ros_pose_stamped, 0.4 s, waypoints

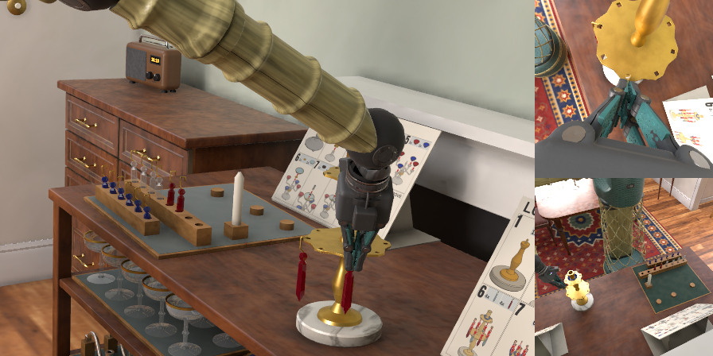R 692 -648 181, 21 37 -91, 87 -49 0, 2. Base. Camera -111 -1728 657, 49 83 -26, 87 -49 7
pose: {position: {x: 0.6923, y: -0.6483, z: 0.1805}, orientation: {x: -0.844, y: -0.491, z: -0.187, w: 0.110}}
gripper: {position: 0.0016}
base: {forward: 0.0000, left: 0.0000, turn_left: 0.000}

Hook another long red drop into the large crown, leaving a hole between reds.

pose: {position: {x: 0.6940, y: -0.6416, z: 0.1729}, orientation: {x: -0.844, y: -0.491, z: -0.188, w: 0.110}}
gripper: {position: 0.0000}
